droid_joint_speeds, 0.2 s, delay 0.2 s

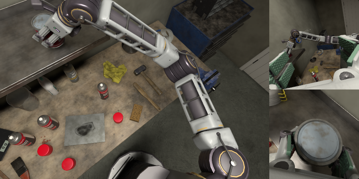R joints 83 41 -48 88 -112 83 16, 741 -214 565, 67 28 -69, 38 -92 0, 70. L joints 52 26 9 138 -77 83 8, 326 111 708, 21 -98 -7, -98 -20 -7, 112. Torso joints 504. Camera 298 -81 989, 19 -35 -92, -77 -64 9

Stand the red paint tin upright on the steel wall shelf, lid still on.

[-0.07, 0.00, -0.03, -0.01, -0.03, -0.09, -0.01, 0.46, 0.00, 0.00, 0.00, 0.00, 0.00, 0.00, 0.00, 0.00, 0.000]
